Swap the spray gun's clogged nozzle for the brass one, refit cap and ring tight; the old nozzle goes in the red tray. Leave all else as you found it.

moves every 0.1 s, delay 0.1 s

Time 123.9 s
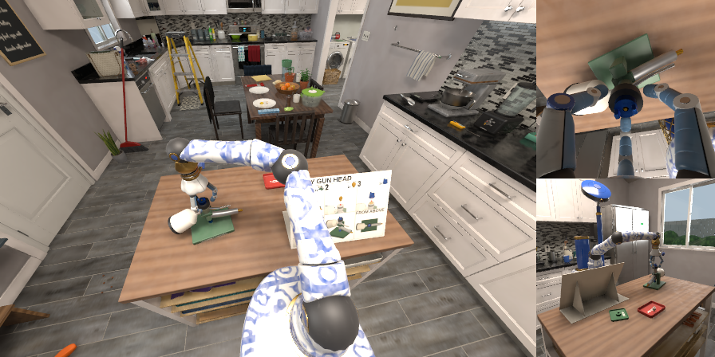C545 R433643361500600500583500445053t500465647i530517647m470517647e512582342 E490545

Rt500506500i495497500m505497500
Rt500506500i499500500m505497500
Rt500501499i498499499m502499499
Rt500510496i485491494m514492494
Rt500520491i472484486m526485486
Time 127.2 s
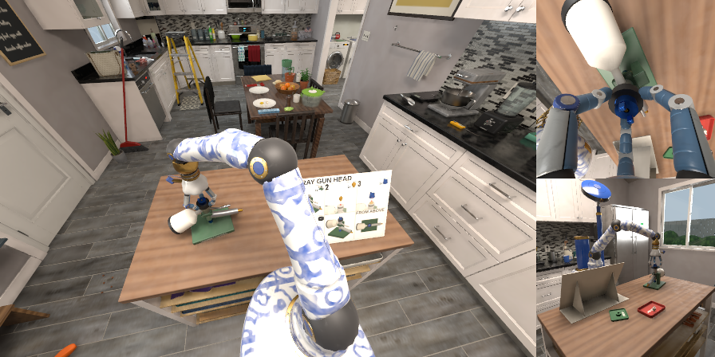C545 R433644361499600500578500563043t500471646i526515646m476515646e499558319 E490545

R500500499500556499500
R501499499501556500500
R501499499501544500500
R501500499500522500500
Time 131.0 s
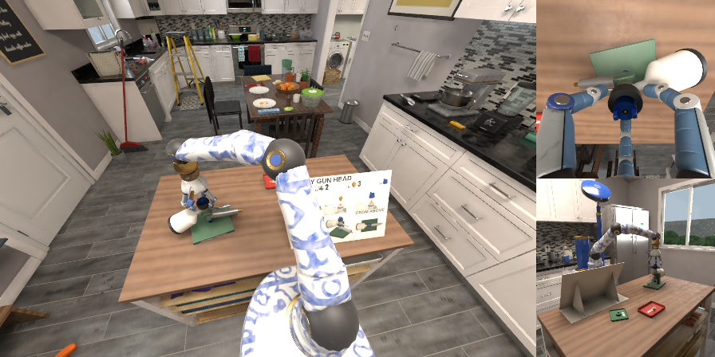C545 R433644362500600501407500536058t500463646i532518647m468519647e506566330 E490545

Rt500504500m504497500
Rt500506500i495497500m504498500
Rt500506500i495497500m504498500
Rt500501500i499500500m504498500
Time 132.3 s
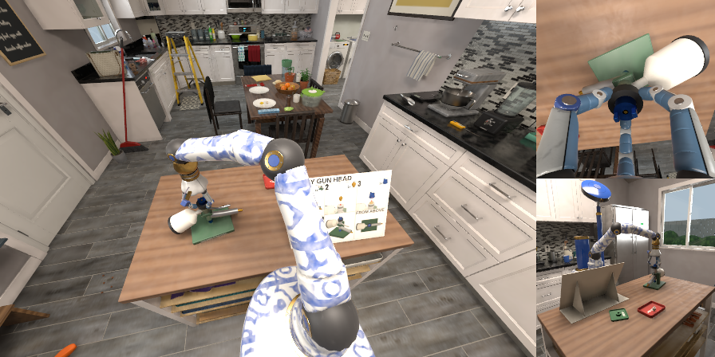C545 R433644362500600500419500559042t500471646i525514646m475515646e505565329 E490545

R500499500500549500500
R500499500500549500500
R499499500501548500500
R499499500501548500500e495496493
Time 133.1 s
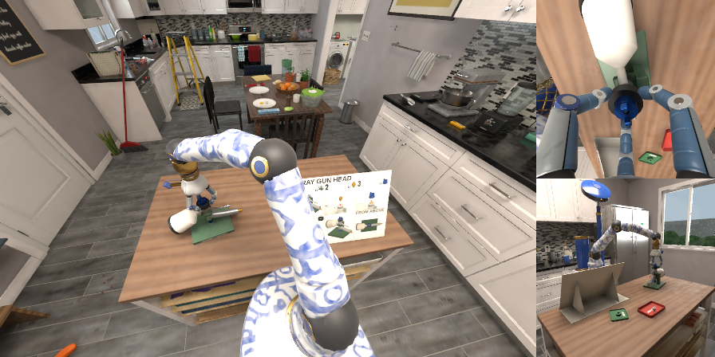C545 R433644362500600499546501589042t500471646i526513646m476516646e499560322 E490545

hold
R499499500501510500500
R499499501501520500500
R499499501500528500500i467484481m529479481
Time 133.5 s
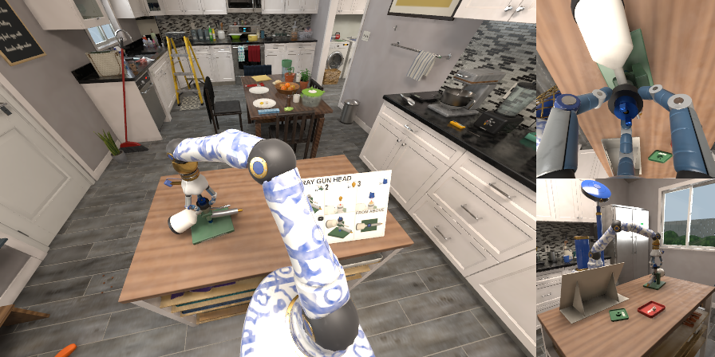C545 R433644362500600500556500583042t500471646i526513646m476516646e499560321 E490545

R499499502501531500500i464486481
R499499501501522500500i462490480m524473481
R500499500t500526488i463494481m524469481
Ri462497481m522466481
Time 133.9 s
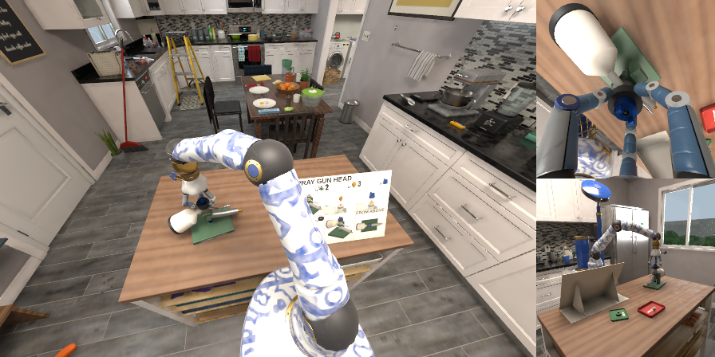C545 R432644362500600500579500561042t500471646i528506645m480523645e498559319 E490545

R500499500500502500500i461498481m521465480
Ri461499481m521464480
R500499500500503500500i461500482m520463480
R500499500500508500500t501526488i460502482m520462480
R500499500500512500500i460503481m519461479
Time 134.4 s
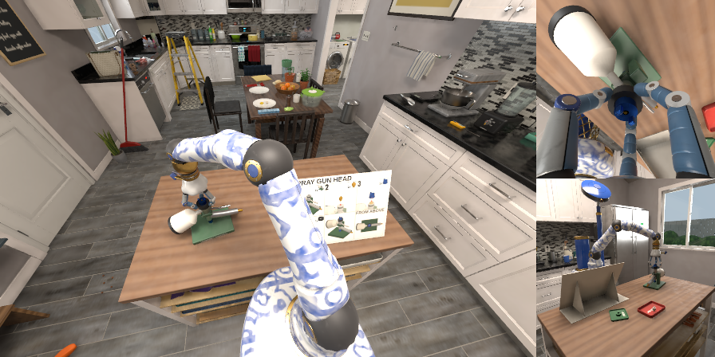C545 R432644362500600500581500558042t500471646i527506645m480523646e497559319 E490545

R500499500500510500500t501526488i460504482m518459479
Rt501526488i460505482m518458479
hold
Rt501526488i462502482
Rt501520491i470500487m520467482
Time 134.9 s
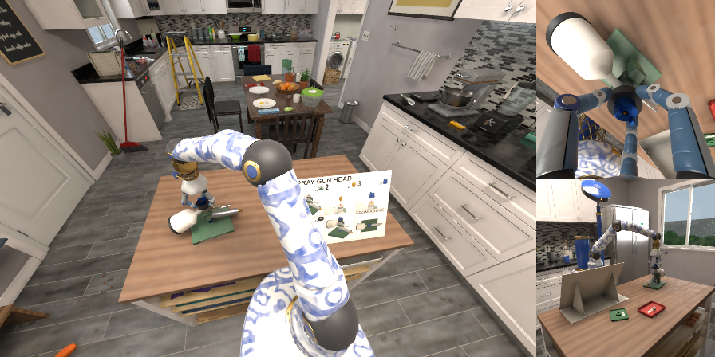C545 R432644362500600499585500553042t500471646i525510646m481524645e497559319 E490545

Rt500507498i491498497m507492497
Rt500499500i501500500m500501500
Rt500499500i500501500m498500500
Rt500498500i500502500m497499500
Rt500498500i500502500m497499500
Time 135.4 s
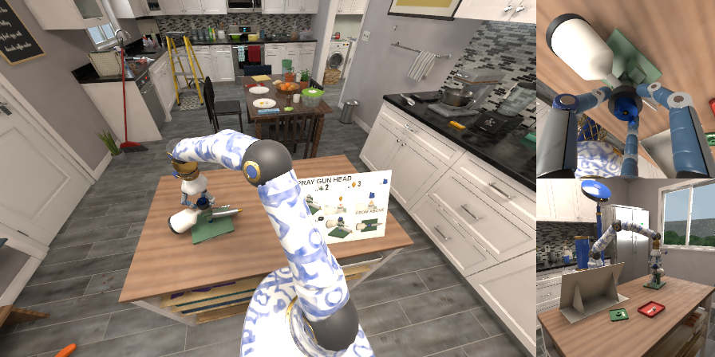C545 R432644362500600500586500552047t500469646i528510646m480526646e497559318 E490545

Rt500495500i505505500m493500500
Rt500489500i510510500m486500501
Rt500485500i514512500m482501501
Rt500489500i510509500m486500500
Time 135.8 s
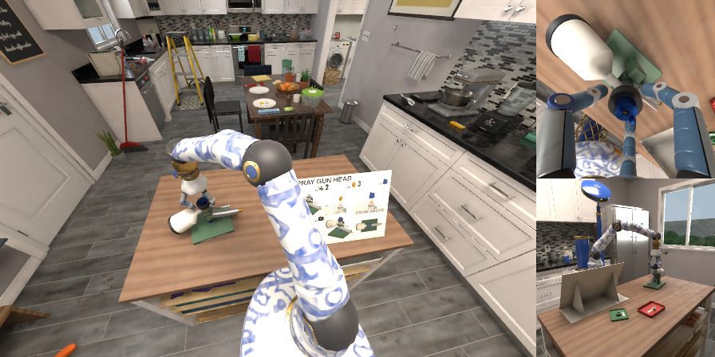C545 R432644362500600500586500551068t500458646i536519646m466525647e497559318 E490545

Ri505505500m492499500
hold
hold
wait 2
R500498500500499500500
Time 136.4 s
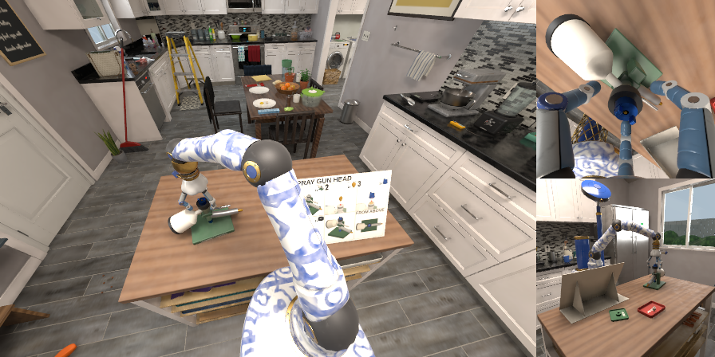C545 R432644362500600500586500551079t500452646i541524646m459524646e497559318 E490545

R500496500500497500500
R501490500500496500500
R501484500500497500500
R504476497500497500500
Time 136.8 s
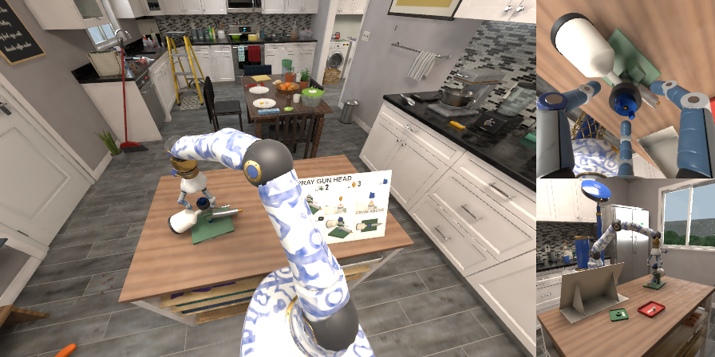C545 R432640362500600500584500555079t500452646i541524646m459524646e498558318 E490545

R508471493e511488492
R514468487e516483487
R518468482
R521472480
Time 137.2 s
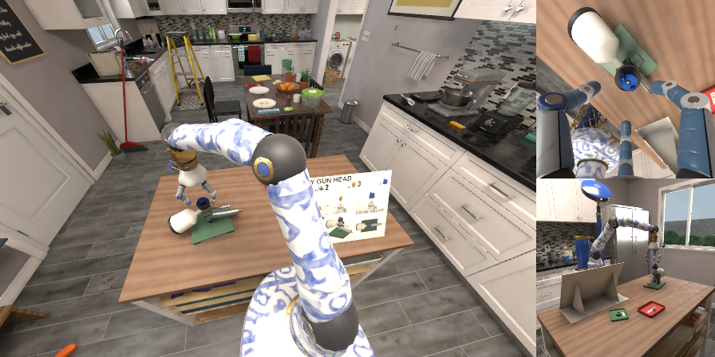C545 R438627356500600500583500556080t500452646i541524646m459524646e504551311 E490545

R521477481
R515484486
R509490491
R504495496
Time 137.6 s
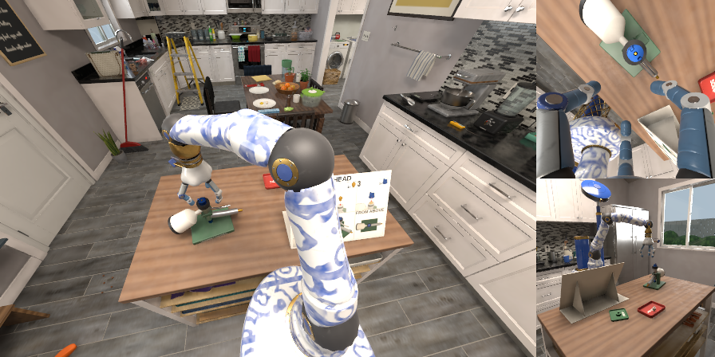C545 R444620351500600500583500556080t500452646i541524646m459524646e509545304 E490545

hold
hold
hold
hold
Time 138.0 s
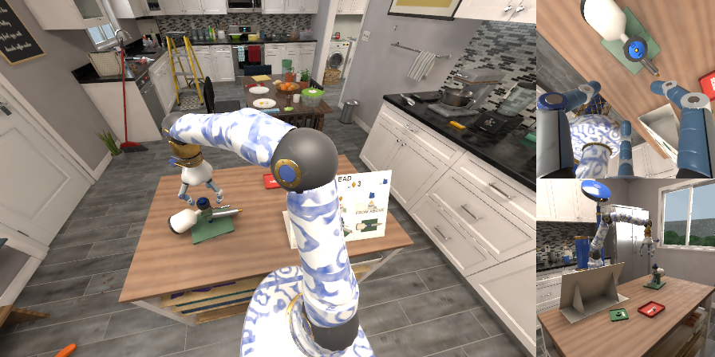C545 R445619350500600500583500556080t500452646i541524646m459524646e510544303 E490545

hold
hold
hold
hold
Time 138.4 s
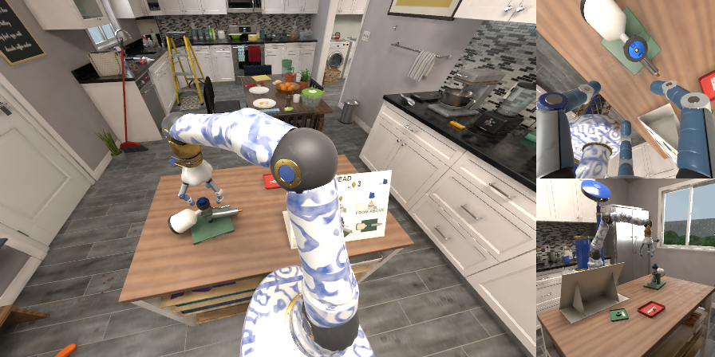C545 R445619350500600500583500556080t500452646i541524646m459524646e510544303 E490545

hold
hold
hold
hold
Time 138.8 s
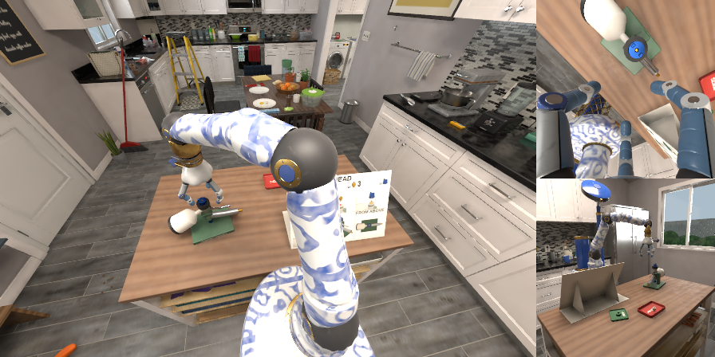C545 R445619350500600500583500556080t500452646i541524646m459524646e510544303 E490545

done
